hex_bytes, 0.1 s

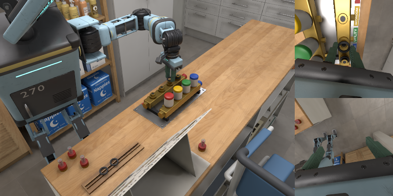R -647 419 370, 0 100 0, -80 0 -59, 110. L 92 659 919, -1 100 0, -53 -1 85, 31. Base. Camera 763, -2 65 76, 100 3 0

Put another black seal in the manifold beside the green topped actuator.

8008008008008008000007FE80282E800800800FFC800800800
